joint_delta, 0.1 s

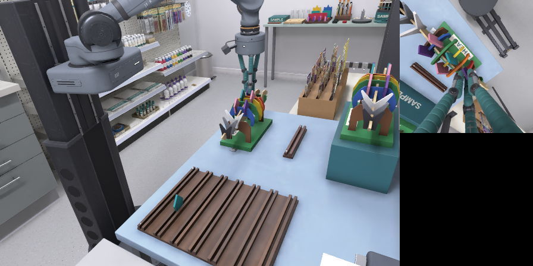R joints 36 -76 58 67 -17 65 -55, 546 212 958, -1 0 -100, -97 23 1, 11. Torso joints 857. Base. Camera 696 -759 1342, -31 81 -49, 95 30 -9

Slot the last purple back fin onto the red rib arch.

R501499505500502494502489 B500500500
